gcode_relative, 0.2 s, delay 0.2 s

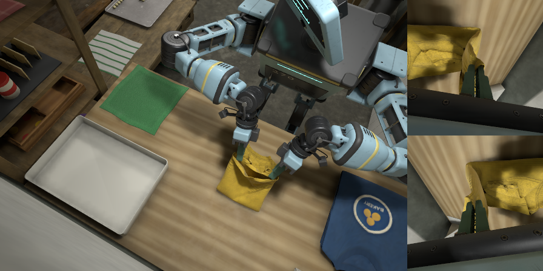R 534 -52 163, 47 22 -85, -87 -2 -49, 4. L 539 71 164, 47 -21 -86, 88 1 48, 4. Base. Camera 922 -24 991, -42 -19 -89, -48 88 4

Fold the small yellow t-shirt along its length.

T1 G91 G1 X-12.1 Y-0.5 Z-11.4 A-0.2 B-0.7 C0.0 S3.1
T2 G91 G1 X-11.7 Y0.2 Z-11.1 A-0.3 B-0.4 C0.0 S3.0
